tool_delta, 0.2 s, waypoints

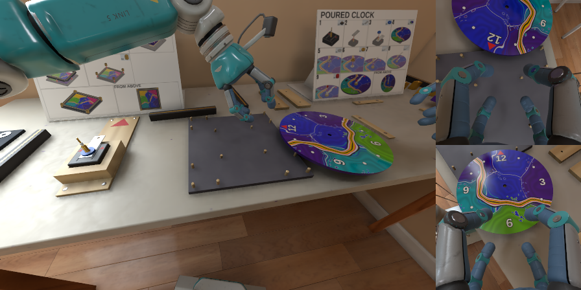R 386 137 229, -63 71 31, 77 50 41, 57, tips 0 -35 123, 36 0 123, 0 36 123, -36 0 123. L 85 150 291, 62 77 -16, 54 -56 -63, 54, tips 0 34 123, 33 0 123, 0 -33 123, -33 0 123. Base. Head 6 42. Camera 1103, 0 67 74, 100 0 0

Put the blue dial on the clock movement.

R483511512502497497501t500500499i500500500m500500500r500500500 L525511529494505522500t500500500i500500500m500499500r499500500 B500500500
